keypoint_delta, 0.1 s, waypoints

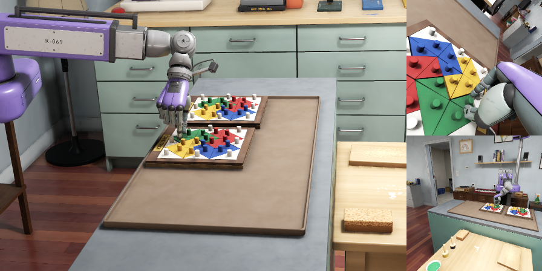R -98 641 1657, 0 100 0, -27 0 -96, 2, tips 15 33 122, 15 67 123, 7 33 75, -8 29 68, -18 30 60. Base. Camera 688, -2 37 93, 100 6 0

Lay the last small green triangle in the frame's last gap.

R504470515501499506498499495t500496500i500499500m500502508r499501508l500501507 B500500500
